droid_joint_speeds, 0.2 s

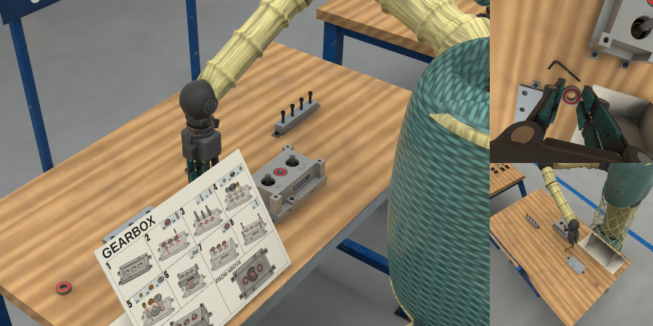R joints 107 29 54 108 97 59 -10, 691 -64 123, 1 1 -100, -99 14 0, 31. Torso joints 810. Base. Camera -146 1079 1242, 43 -68 -60, -85 -52 -2

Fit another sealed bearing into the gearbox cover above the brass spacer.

[0.22, 0.44, -0.13, 0.35, -0.05, 0.04, -0.12, 0.80, 0.000, 0.000, 0.000, 0.00]
